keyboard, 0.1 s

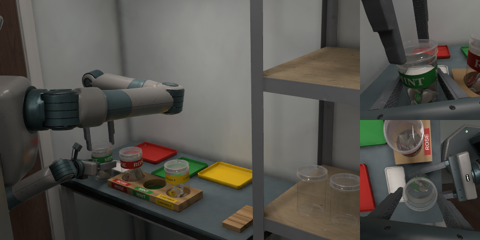R -353 716 1904, -1 100 0, -81 -1 -59, 87. L -348 800 1913, 44 27 85, 89 0 -46, 79. Base. Camera 871, -2 32 95, 100 6 0

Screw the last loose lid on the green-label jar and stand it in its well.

R> f2 x22 L> x14
